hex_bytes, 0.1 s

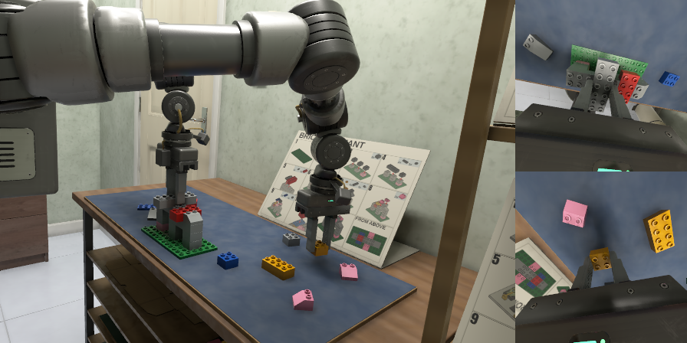R 157 296 728, 0 100 0, -90 0 -44, 31. L -174 234 804, 1 100 0, 66 0 -75, 31. Base. Camera 1127, 2 19 98, 100 -8 0

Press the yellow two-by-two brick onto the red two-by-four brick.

7658DC7838037FF7C1FF88008007F380080080095D800800800
